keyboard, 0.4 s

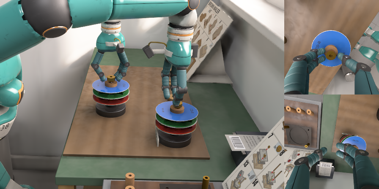R 96 370 783, 0 100 0, -22 0 98, 23, tips 0 -20 146, 12 20 146, -12 19 146. L -81 434 1048, 0 100 0, -91 0 -41, 31, tips 0 24 146, 12 -24 147, -12 -24 147. Base. Camera 567, 2 43 90, 100 -5 0

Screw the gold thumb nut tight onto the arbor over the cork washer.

L> d1 s1 q50
